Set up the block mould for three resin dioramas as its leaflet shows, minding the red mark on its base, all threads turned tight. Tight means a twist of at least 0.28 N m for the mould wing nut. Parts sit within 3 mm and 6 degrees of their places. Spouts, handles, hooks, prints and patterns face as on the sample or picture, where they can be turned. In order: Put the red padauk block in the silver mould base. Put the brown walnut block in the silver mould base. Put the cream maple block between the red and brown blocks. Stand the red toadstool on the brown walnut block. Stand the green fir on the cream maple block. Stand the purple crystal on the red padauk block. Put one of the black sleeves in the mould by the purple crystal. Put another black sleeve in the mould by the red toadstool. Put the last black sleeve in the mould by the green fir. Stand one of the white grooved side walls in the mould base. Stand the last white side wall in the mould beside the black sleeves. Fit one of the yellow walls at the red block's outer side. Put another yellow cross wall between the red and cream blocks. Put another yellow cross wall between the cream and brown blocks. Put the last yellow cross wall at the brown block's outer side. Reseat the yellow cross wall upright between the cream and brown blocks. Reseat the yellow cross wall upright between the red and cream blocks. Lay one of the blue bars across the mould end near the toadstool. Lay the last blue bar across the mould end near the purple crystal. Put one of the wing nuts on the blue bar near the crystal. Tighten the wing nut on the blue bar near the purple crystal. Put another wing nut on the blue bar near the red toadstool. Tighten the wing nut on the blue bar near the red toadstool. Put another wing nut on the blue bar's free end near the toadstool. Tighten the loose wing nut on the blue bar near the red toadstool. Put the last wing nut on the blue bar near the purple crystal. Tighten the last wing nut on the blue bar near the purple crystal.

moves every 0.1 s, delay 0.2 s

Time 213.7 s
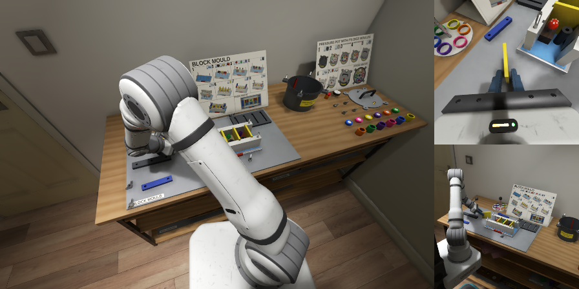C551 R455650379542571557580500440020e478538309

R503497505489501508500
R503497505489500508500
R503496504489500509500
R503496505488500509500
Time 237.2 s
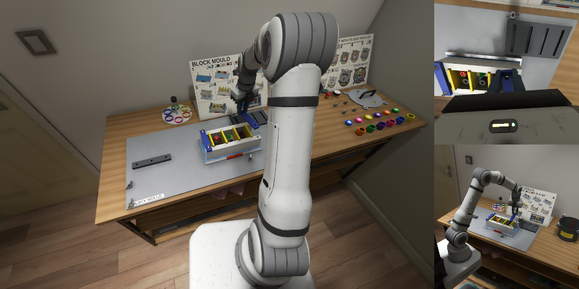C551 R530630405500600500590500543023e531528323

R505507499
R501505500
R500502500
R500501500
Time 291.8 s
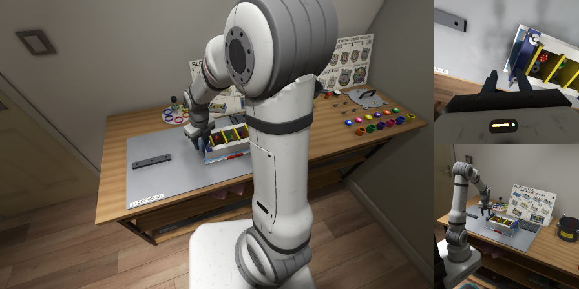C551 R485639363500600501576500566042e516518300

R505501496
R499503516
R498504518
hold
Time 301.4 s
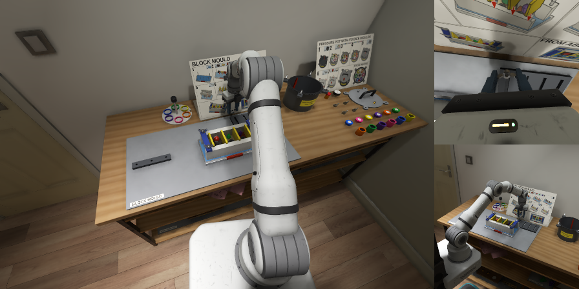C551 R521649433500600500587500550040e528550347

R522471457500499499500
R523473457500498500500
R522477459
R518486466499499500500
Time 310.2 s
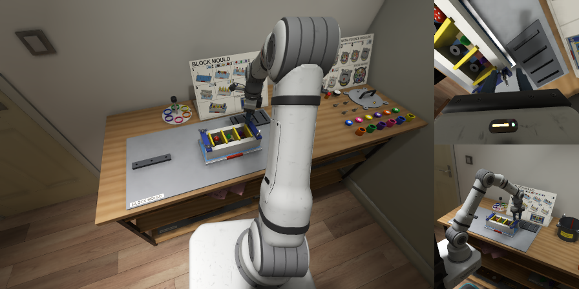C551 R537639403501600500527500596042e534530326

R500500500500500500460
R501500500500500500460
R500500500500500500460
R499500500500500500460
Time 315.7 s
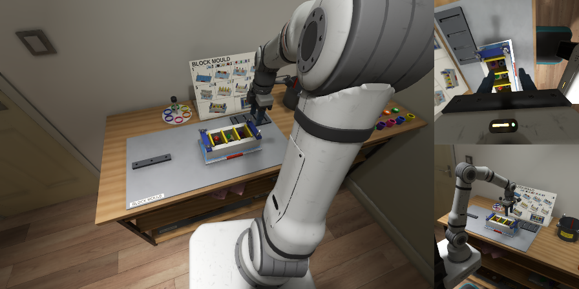C551 R536613374500600501519501402062e533513290

R500499496500500500535
hold
hold
hold
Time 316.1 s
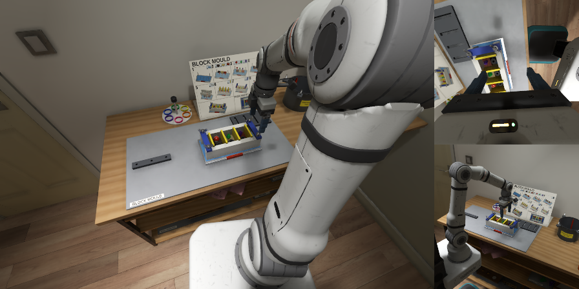C551 R536612370500600500519500402094e533513287

hold
hold
hold
hold
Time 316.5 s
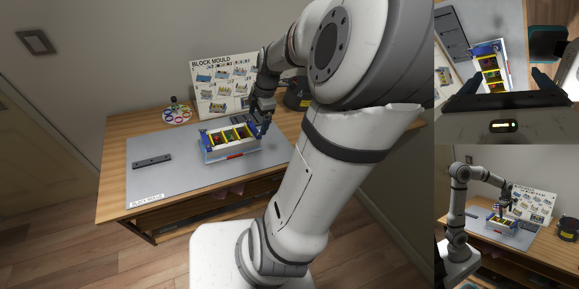C551 R536612370500600500519500402110e533513287

hold
hold
hold
hold
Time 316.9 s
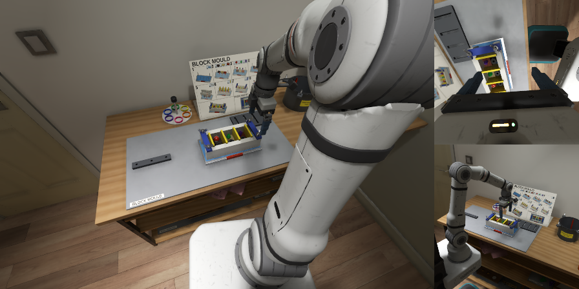C551 R536612370500600500519500402110e533513287

hold
hold
hold
hold
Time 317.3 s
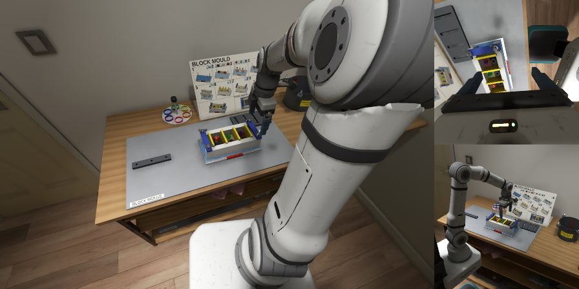C551 R536612370500600500519500402110e533513287

done
